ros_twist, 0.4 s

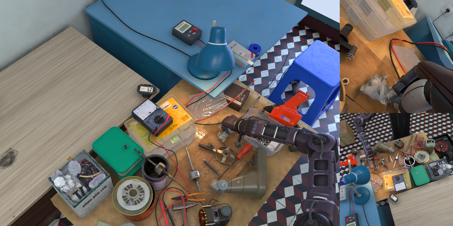R 490 -491 21, 4 -15 -99, 99 -8 5, 0, tips 11 38 102, 17 45 105, 3 46 104, -10 40 102, -24 42 92. Camera 246 240 1244, 33 -44 -84, -76 -65 4

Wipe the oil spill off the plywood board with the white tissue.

twist: {linear: {x: -0.002, y: -0.005, z: 0.001}, angular: {x: 0.00, y: 0.00, z: 0.00}}
gripper: {position: 0.001}
thumb: {thumb_x: 0.000, thumb_y: 0.000, thumb_z: 0.000}
index: {index_x: 0.000, index_y: 0.000, index_z: 0.000}
middle: {middle_x: 0.000, middle_y: 0.000, middle_z: 0.000}
ring: {ring_x: 0.000, ring_y: 0.000, ring_z: 0.000}
little: {little_x: 0.000, little_y: 0.000, little_z: 0.000}
